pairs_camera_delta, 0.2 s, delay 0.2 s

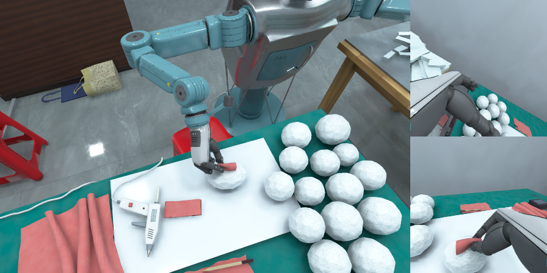R 42 87 628, 55 59 59, -39 81 -44, 0, tips 9 35 125, 17 49 125, 6 45 65. L 514 -197 490, -71 70 2, -69 -71 15, 96, tips 15 12 123, 21 -106 124, 4 -106 125. Camera 677, -3 -56 -83

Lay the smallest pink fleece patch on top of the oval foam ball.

R: rotation rx=+0.0 ry=+0.1 rz=+0.1 grip=+21 thumb thumb_x=+6 thumb_y=-19 thumb_z=+0 index index_x=-2 index_y=+27 index_z=+2 middle middle_x=+0 middle_y=-1 middle_z=+7 | L: position x=+0 y=+1 z=+0
